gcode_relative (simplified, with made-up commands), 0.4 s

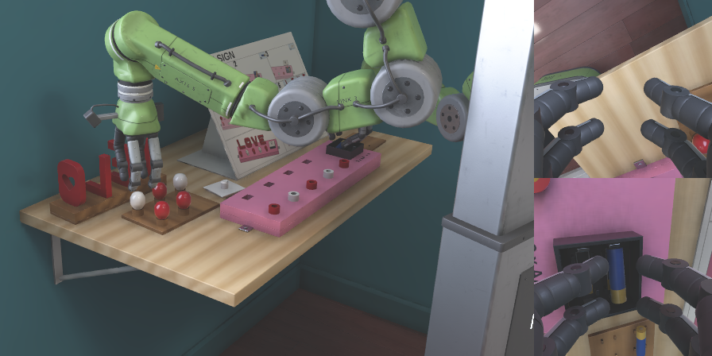R 524 -257 75, 33 9 -94, 90 27 34, 19, tips 18 -18 146, 18 18 146, -18 18 146, -18 -19 146. L 404 405 176, 0 0 -100, 97 -23 0, 30, tips 18 23 147, 18 -23 147, -18 -23 147, -18 23 147. Base. Camera -691 1073 732, 68 -61 -40, -65 -76 4

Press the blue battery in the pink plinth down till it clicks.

T1 G91 G1 X0.7 Y0.2 Z-0.4 A0.0 B0.0 C0.0 S10.7
T1 M100 (thumb) 0.0 4.8 0.0
T1 M100 (index) 0.0 -4.5 0.0
T1 M100 (middle) 0.0 -3.5 0.0
T1 M100 (ring) 0.0 3.8 -0.1
T2 G91 G1 X0.0 Y0.0 Z0.0 A0.0 B0.0 C0.0 S30.0
